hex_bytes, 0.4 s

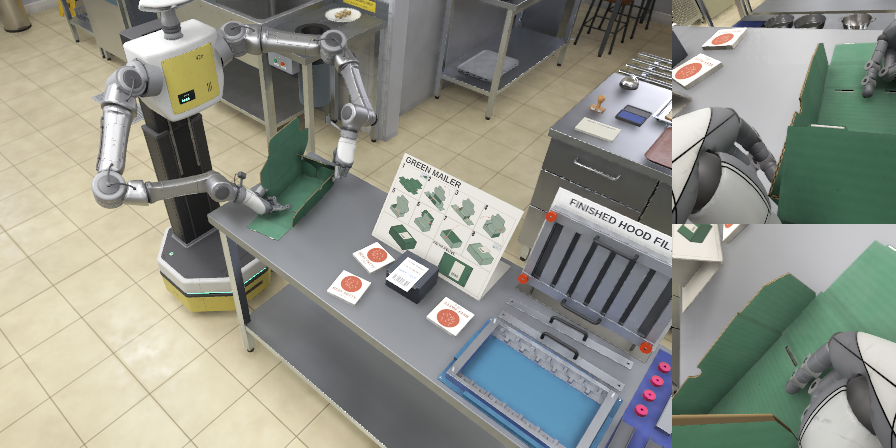R -206 1199 1448, 60 21 77, 51 64 -57, 60, tips 10 -2 134, 17 103 136, 7 47 80, -11 44 72. L -17 1193 1556, -33 94 11, -7 -14 99, 23, tips 15 -23 121, 17 -78 123, 7 -47 81, -11 -44 71. Base. Camera 1245, 0 68 73, 100 1 0

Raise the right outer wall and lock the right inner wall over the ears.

8018008048008008005258008008007EC80A7F38008008008027EE7F283D80D80485973D987C6780080580F800800800800800800800800800800800800
